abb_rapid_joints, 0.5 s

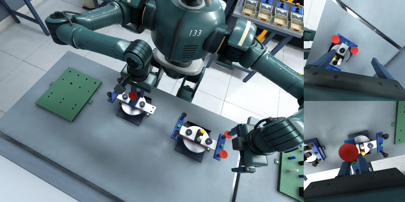R joints 100 24 -80 111 -76 100 89, 358 -45 223, -1 -2 -100, 1 -100 2, 25. L joints 93 70 -75 108 -83 107 -31, 407 346 215, -1 1 -100, 94 33 -1, 110. Torso joints 399. Base. Camera 629 108 757, -44 -15 -89, -43 90 6
T_ROB_R: MoveAbsJ [100.1,23.9,-80.5,111.4,-76.0,100.2,88.9], vmax, fine, tool0;
T_ROB_R: g_MoveTo 25.2;
T_ROB_L: MoveAbsJ [93.3,69.5,-75.5,108.2,-83.1,107.1,-30.7], vmax, fine, tool0;
T_ROB_L: g_MoveTo 110.0;
Set_torso [399.3];
Set_base [0.0,0.0,0.0];

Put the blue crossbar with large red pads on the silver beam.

T_ROB_R: MoveAbsJ [97.5,13.8,-88.4,109.8,-81.8,91.5,95.7], vmax, fine, tool0;
T_ROB_R: g_MoveTo 14.2;
T_ROB_L: MoveAbsJ [93.4,69.5,-75.4,108.1,-83.0,107.2,-30.7], vmax, fine, tool0;
